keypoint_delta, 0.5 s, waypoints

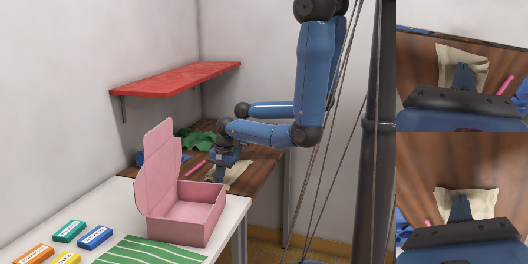R 139 626 1537, -14 99 7, 90 15 -42, 2. L 52 625 1321, -14 99 6, -90 -15 42, 2. Base. Camera 642, -1 31 95, 100 5 0

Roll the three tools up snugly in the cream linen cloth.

R518504492504501498496499502 L518504490504501498496499502 B500500500
